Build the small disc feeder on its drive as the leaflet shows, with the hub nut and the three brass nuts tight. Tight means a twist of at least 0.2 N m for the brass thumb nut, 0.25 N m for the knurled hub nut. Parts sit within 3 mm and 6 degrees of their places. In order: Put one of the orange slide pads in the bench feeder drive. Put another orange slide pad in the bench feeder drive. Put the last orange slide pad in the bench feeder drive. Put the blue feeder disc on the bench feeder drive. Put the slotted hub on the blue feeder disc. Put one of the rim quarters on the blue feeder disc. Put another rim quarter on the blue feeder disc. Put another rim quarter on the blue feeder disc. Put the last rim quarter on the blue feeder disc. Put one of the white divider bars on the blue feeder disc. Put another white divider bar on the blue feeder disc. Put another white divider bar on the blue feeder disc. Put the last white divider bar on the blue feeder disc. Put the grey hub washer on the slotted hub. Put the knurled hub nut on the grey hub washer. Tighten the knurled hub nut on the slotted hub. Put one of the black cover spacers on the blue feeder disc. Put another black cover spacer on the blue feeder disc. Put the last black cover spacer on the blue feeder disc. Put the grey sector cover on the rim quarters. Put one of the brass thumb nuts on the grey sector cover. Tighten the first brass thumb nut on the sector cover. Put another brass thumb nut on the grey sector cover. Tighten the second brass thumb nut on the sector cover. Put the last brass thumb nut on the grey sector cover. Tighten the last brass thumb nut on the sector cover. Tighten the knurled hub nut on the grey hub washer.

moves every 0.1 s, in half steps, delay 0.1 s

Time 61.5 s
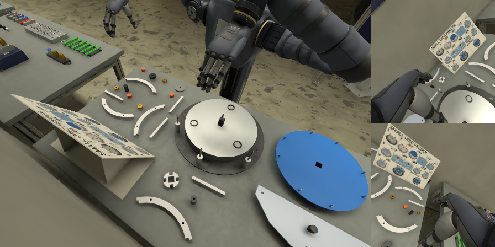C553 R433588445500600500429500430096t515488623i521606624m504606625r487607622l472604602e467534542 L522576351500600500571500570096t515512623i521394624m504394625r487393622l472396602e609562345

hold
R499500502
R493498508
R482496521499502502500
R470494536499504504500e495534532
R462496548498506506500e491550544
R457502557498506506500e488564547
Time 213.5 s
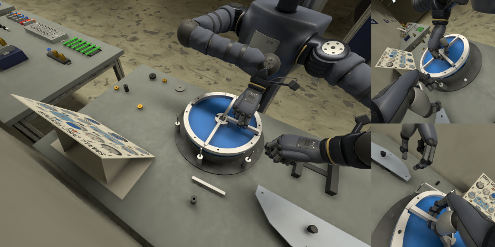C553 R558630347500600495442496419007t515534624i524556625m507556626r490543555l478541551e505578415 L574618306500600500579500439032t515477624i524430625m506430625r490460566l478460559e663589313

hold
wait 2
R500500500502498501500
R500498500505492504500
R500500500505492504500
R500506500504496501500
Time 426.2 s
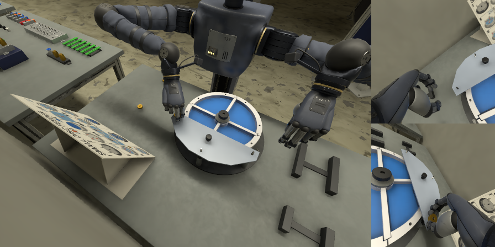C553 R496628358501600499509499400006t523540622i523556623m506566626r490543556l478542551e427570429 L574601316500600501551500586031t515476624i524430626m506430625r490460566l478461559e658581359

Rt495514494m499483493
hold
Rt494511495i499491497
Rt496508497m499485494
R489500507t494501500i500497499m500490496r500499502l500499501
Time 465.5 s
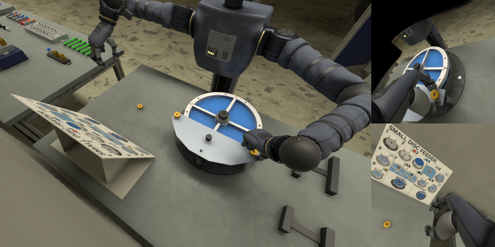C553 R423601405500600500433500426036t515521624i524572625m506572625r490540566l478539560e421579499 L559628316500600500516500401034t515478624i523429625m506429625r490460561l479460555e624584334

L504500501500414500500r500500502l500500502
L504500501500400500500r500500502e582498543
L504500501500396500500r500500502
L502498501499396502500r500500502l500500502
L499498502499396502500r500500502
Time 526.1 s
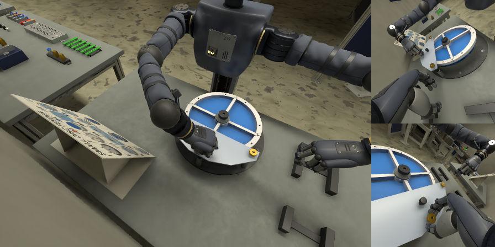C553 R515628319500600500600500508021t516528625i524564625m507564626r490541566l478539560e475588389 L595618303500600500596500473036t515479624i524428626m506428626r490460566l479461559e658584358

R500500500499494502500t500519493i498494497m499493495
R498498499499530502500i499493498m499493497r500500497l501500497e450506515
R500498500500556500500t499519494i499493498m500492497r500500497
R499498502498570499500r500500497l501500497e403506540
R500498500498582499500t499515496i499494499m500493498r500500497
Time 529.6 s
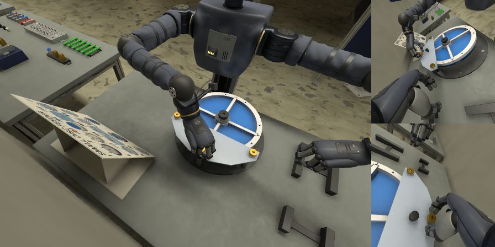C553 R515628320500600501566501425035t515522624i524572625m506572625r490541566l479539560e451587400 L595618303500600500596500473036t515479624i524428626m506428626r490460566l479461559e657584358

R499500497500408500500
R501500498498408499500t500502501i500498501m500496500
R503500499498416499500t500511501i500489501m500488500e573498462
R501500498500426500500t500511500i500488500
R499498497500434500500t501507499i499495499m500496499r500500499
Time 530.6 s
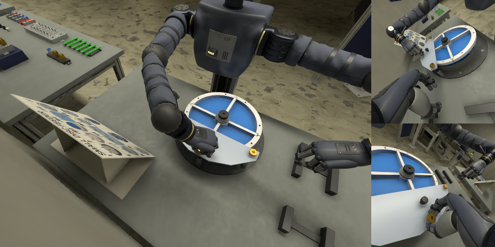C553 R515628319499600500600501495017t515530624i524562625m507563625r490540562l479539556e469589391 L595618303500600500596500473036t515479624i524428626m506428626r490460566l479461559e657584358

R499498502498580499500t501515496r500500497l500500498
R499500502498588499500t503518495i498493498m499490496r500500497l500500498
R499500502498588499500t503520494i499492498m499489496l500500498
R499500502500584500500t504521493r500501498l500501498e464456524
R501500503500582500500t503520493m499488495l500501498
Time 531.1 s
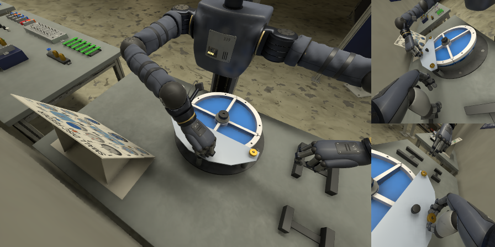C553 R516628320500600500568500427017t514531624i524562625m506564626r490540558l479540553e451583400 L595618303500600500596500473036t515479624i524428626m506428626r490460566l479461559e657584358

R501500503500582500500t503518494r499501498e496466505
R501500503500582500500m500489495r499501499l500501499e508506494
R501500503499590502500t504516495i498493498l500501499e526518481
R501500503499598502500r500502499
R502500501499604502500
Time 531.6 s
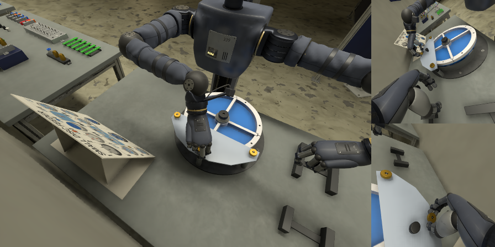C553 R516628320501600500494500400017t514531624i524563626m506564625r490542556l478541551e455581398 L595618303500600500596500473036t515479624i524428626m506428626r490460566l479461559e657584358

R502500501501604503500t503515495m499489496
R502498501501604503500t501507498i499496499m500495498r500499500e590490459
R502498501501604503500t499500500i501500500m500501500
R501498503501578503500t500499500i500502500m500502500
Rt500498500i500503500m500503500
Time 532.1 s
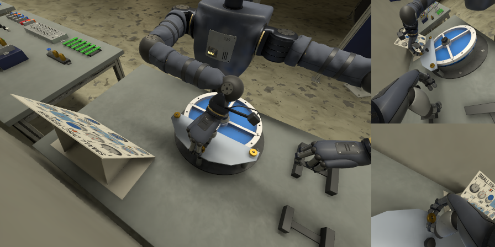C553 R516628320501600500417500444022t514530624i525565626m506567626r490542556l478541551e476580389 L595619303500600500596500473036t515479624i524428626m506428626r490460566l479461559e657584358

R499500502501480503500t501496500i499504500m500503500e485490506
R497500503500434500500t500492500i499508500m500506500r500499502l500499502
R497500503500408500500m500506499r500499506l500499503
R497500503500398500500t500496500i500503500m500502500l501497504
R497500501501396498500l501499505e421512538
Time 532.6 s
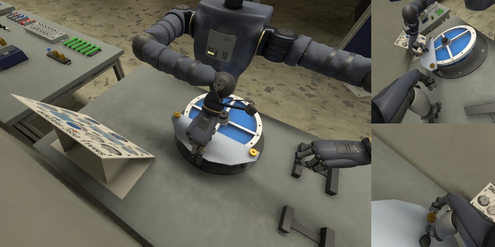C553 R516628320500600500463500407036t514522624i524573626m506573625r490541561l478540554e462580394 L595618303500600500596500473036t515479624i524428626m506428626r490460566l479461559e657584358

R498500499501396498500t501499500m500499500r500500502
R498498499501400498500r500500502l500500503e448512533
R498498499499406497500r500500502 Le500500500
R496498499498412499500r500500502l500500502
R496500499498414499500r500500502e498526499
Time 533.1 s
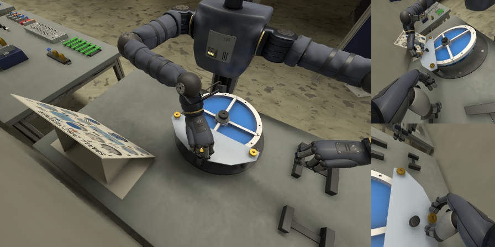C553 R516628320499600500550501413036t515521624i524572626m506572625r490541564l478539559e451584401 L595618303500600500596500473036t515479624i524428626m506428626r490460566l479461559e657584358

R498500499501414498500
R499498497501410498500r500499501
R499500497500406500500t500501500i500498500m500499500
R501502498500412500500t500509500i500489500m500491500e573498462
R502500501500424500500t500512500i500491500m500488500e574470464
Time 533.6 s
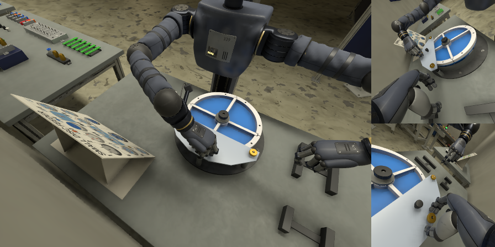C553 R515628320500600501597500477031t515524624i524569626m506570625r490540566l478539560e462590394 L595618303500600500596500473036t515479624i524428626m506428626r490460566l479461559e657584358

R499498497498430499500i500492499m500495500
R499496497498448499500t500500499
R500498500500476500500t499507497i499494498m500496497r500500499l500500499
Rt500516495i498491498m500492497r500500497l501500497
Rt500519494i498492497m499492497
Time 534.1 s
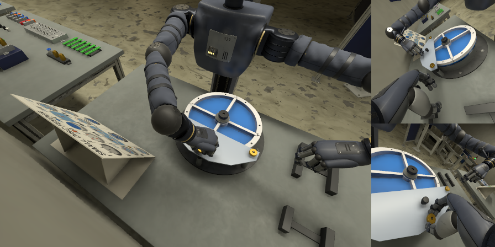C553 R515628320500600500599500514018t516529624i524562626m507563625r490540564l479539558e477586389 L595618303500600500596500473036t515479624i524428626m506428626r490460566l479461559e657584358

Rt500514496i499493498m499494498r500500497l501501497
Rr500500497
R500500500500504500500t500514496r500500497l500500498
R500500500499526502500t500515496r500500497l500500498e450498515
R500500500499552502500m500493497r500500497l500500498
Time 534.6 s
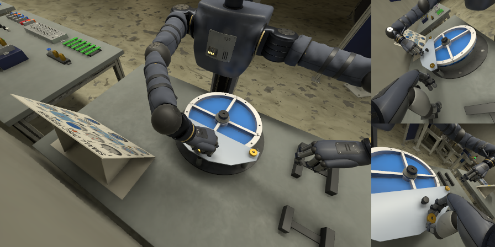C553 R515628320499600500600501506018t516529624i524562625m506563625r490540560l479540555e473585390 L595618303500600500596500473036t515479624i524428626m506428626r490460566l479461559e657584358

R499500502500566500500t500518494i498491497m500492497r500501497l500501498
R499500502499576497500t501520494i498490497l500501498e416490541 Le500502500
R500500500498586499500i498491497m500491496l500501498e427462540
R500500500500586500500r500501499
R499500502500582500500m500490496l500501499e472434526
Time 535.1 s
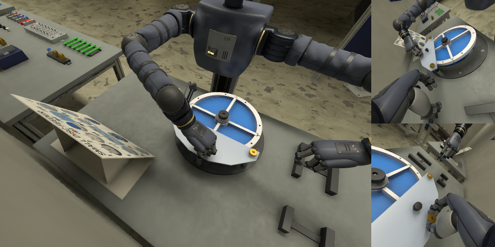C553 R516628320499600500579501439017t515530624i524561625m506564625r490541557l478541551e453579399 L595618303500600500596500473036t515479624i524428626m506428626r490460566l479461559e658584358

R498500499500578500500
R497500501501576498500r499501499
R499500502500576500500t502516495i498492498m499491497
R499500502500578500500t502513496i498493498m499492497r499501499e522478491
R499500502500588500500t502515495i498492497m500490496e528508480
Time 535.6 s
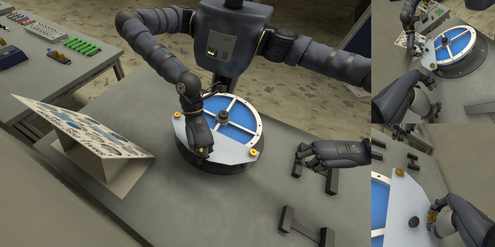C553 R516628320500600500521500402018t514531624i524562626m506565625r490542556l478542551e455564401 L595618303500600500596500473036t515479624i524428626m506428626r490460566l479461559e657584358

R499502502500600500500t502516495i498490497m500489496r500501500
R500500500501606503500t502517494i498489496m500488495e564516463
R500500500501606503500t501512496i499492498m499492497e566558455
R499500502502606501500t500504499i500498499m500498499e577570455
R499500504502596501500t500499500i500502500m500501500r500499500
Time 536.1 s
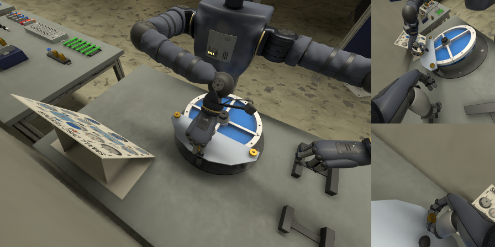C553 R516628319501600499433500426018t515530624i524562626m506565625r490543556l478542551e471574391 L595618303500600500596500473036t515479624i524428626m506428626r490460566l479461559e657584358

R501500504501556503500t500499500i499503500m500503500
R502500505501508503500t500498500i499504500m500504500
R499500504502456501500t500496500i500505500m500504500
R497500503501418498500t500493500i500508500m500506500r500499504l500500503
R497500503501400498500m500504500l501498505e409498536
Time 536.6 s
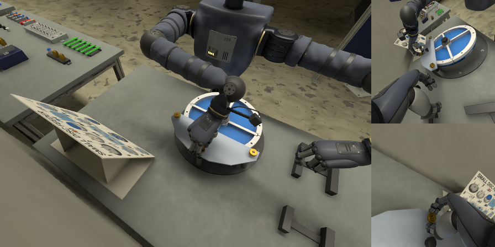C553 R516628320500600500438500422031t515525624i524570626m506571625r490541557l478542552e469576392 L595618303500600500596500473036t515479624i524428626m506428626r490460566l479461559e657584358

R499500502500396500500i500503500m500501500r500499507l501497504
R499500502500396500500l501498504
R499500502501396498500r500500504l500499504
R498498499501404498500r500500502
R496500499499412497500r500500502e473530516
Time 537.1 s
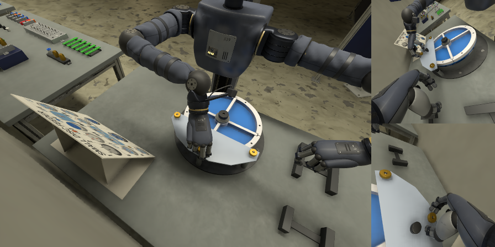C553 R516628320499600501534501406036t515522624i524573626m506572625r490540565l478539559e452581400 L595618303500600500596500473036t515479624i524428626m506428626r490460566l479461559e657584358

R498500499499416497500
R498498499501416498500e503530497
R500500500501416498500
R501500498499412497500
R499500497500408500500t500502500i500495500m500497500e563512465
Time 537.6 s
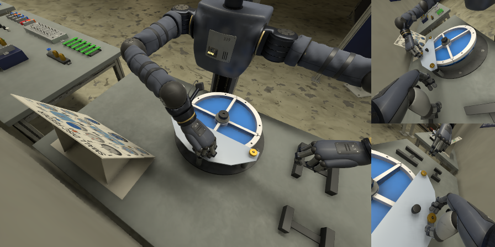C553 R515628320500600500591500459036t515522624i524573626m506572625r490540566l478539559e455589398 L595618303500600500596500473036t515479624i524428626m506428626r490460566l479461559e657584358

R501500498500416500500t500511500i500487500m500488500
R501498498498426499500i500491500
R500500500500434500500t500506500i499493499m500495499
R500498500500456500500t500501499
R500500500499486502500t500509497i499494498m500495497r500500498l501500499
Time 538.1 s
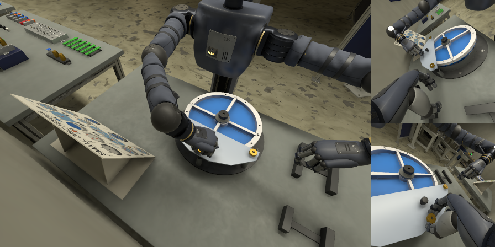C553 R516628320501600501599499513021t515527625i524562626m506564625r490540566l478539559e477587389 L595618303500600500596500473036t515479624i524428626m506428626r490460566l479461559e657584358

R498500499499522502500t501519494i499491497m499492497r500500497l501500497e459498513
R496500501499552502500t500517495i499493498m500494498r500500497
R497500503500568500500t500514496i499494498m500496499r500500497l501500497
R499500502500580500500t502515496i498493498m500493498r500500497
R499500502500588500500t503517494i498491497m499491496r500500497l501501498
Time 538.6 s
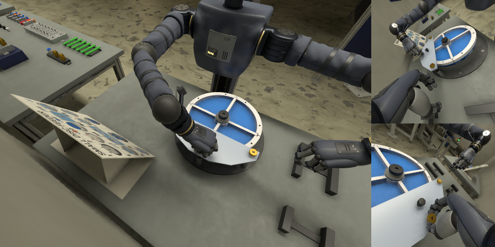C553 R516628320499600501594501467018t513530624i524561625m506564625r490540562l479539555e459588395 L595618303500600500596500473036t515479624i524428626m506428626r490460566l479461559e657584358

R499500502498590499500t504519494m499490496r500500497l500500498e441464535
R499500502498586499500l500500498
R499500502498582499500t504518494r500501497l500500498
R499500502500580500500i498490497l500501498e496472505
R499500502500580500500e509506493
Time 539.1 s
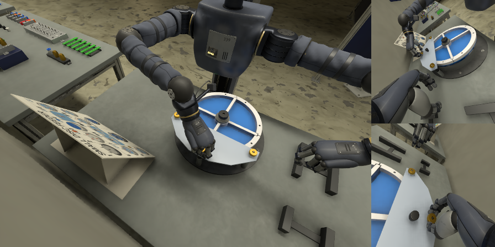C553 R516628320500600500544500410017t514531623i524562625m505564625r490541557l479540552e451578401 L595618303500600500596500473036t515479624i524428626m506428626r490460566l479461559e657584358

R501500503499586502500e523516483
R501500503499596502500r499501499l500501499
R501500503499604502500
R501500503499606502500
R501500503501604503500t501508498i499494498m500495498e588490461
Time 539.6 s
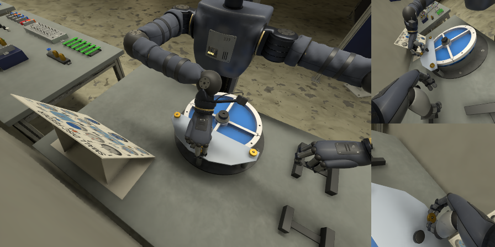C553 R516628320501600500450500414017t514531623i524563626m505564625r490542556l478541551e463578394 L595618303500600500596500473036t515479624i524428626m506428626r490460566l479461559e657584358

R501498503502604501500t499500500i500499500m500499500
R501498503501582503500t500499500i500501500m500501500l500499500
R501500503501542503500t500498500i500502500m500503500r501500500
Rt500496500i499503500m500503500
Rt500493500i500509499m500506499r500500502l501500502
